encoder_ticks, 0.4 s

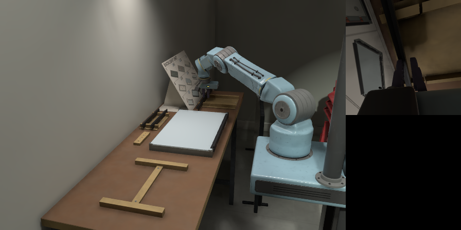R joints 41 70 -27 45 1 71 11, 509 -576 41, 0 -19 -98, -100 0 0, 14. Torso joints 528. Base. Camera 135 1144 583, 30 -89 -35, -95 -31 -3
2517,2840,1739,2562,2063,2860,2177,14,528,0,0,2048

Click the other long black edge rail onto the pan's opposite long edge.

2518,2846,1737,2551,2057,2871,2176,1,528,0,0,2048
